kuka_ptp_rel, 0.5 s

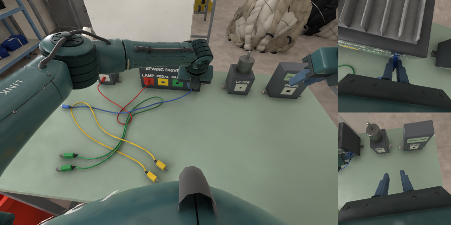R joints 58 60 -37 116 67 -94 34, 496 -295 1011, 51 7 -86, 15 -99 1, 30. L joints 88 3 -102 62 68 -66 68, 622 -20 870, 47 0 -88, 1 -100 0, 11. Torso joints 348. Base. Head 7 48. Camera 105 10 1275, 67 8 -74, 12 -99 0

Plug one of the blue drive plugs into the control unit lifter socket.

R: PTP_REL {A1 0.00, A2 0.25, A3 0.18, A4 0.53, A5 0.15, A6 -0.11, A7 0.29}
L: PTP_REL {A1 0.59, A2 1.66, A3 -0.20, A4 4.93, A5 -1.25, A6 -1.19, A7 3.30}
L: GRIP(0.1)
SET_base({forward 0.5, left -0.1, turn_left -0.02})
